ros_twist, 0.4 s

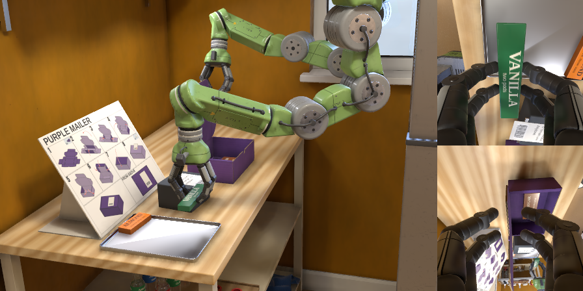R 606 -191 238, -1 34 -94, -100 1 2, 30, tips 18 -23 146, 18 23 146, -18 23 146, -18 -22 146. L 435 430 107, 1 1 -100, 100 7 1, 27, tips 19 21 146, 18 -21 146, -18 -21 146, -18 22 146. Base. Camera -105 1612 656, 35 -89 -31, -93 -35 -4

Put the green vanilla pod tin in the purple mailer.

right_twist: {linear: {x: 0.000, y: -0.001, z: 0.000}, angular: {x: 0.00, y: 0.00, z: 0.00}}
right_gripper: {position: 0.030}
right_thumb: {thumb_x: 0.000, thumb_y: 0.000, thumb_z: 0.000}
right_index: {index_x: 0.000, index_y: 0.000, index_z: 0.000}
right_middle: {middle_x: 0.000, middle_y: 0.000, middle_z: 0.000}
right_ring: {ring_x: 0.000, ring_y: 0.000, ring_z: 0.000}
left_twist: {linear: {x: 0.059, y: -0.255, z: 0.025}, angular: {x: 0.00, y: 0.00, z: -0.05}}
left_gripper: {position: 0.012}
left_thumb: {thumb_x: 0.000, thumb_y: 0.000, thumb_z: 0.000}
left_index: {index_x: 0.000, index_y: 0.000, index_z: 0.000}
left_middle: {middle_x: 0.000, middle_y: 0.000, middle_z: 0.000}
left_ring: {ring_x: 0.000, ring_y: 0.000, ring_z: 0.000}
cmd_vel: {linear: {x: 0.000, y: 0.000}, angular: {z: 0.000}}
